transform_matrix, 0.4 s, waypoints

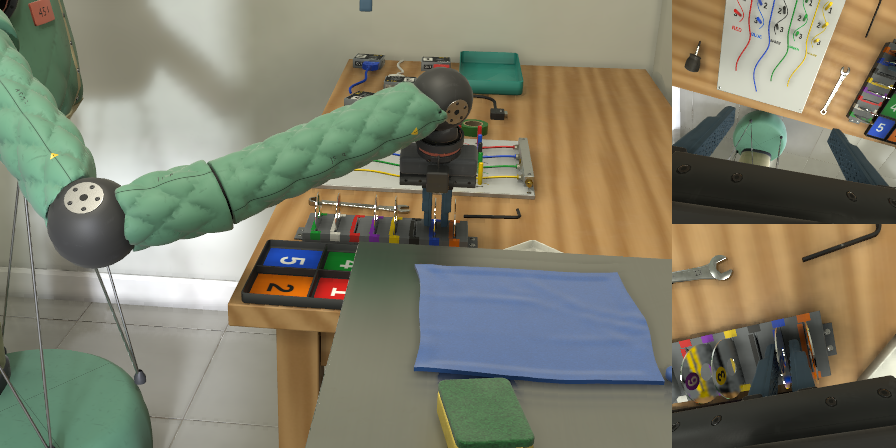R 861 -375 41, 2 25 -97, 100 -6 0, 14. L 741 -75 318, 0 0 -100, 0 -100 0, 110. Camera 789 -1730 606, -5 92 -39, 100 6 1
right matrix: 0.057 0.998 0.020 0.861 0.965 -0.060 0.255 -0.375 0.256 0.004 -0.967 0.041; gripper: 0.014
left matrix: 1.000 0.000 -0.002 0.741 0.000 -1.000 0.002 -0.075 -0.002 -0.002 -1.000 0.318; gripper: 0.110

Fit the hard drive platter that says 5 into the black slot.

right matrix: 0.066 0.998 0.018 0.861 0.966 -0.069 0.250 -0.375 0.250 0.001 -0.968 0.041; gripper: 0.000
left matrix: 1.000 0.001 -0.001 0.741 0.001 -1.000 0.001 -0.075 -0.001 -0.001 -1.000 0.318
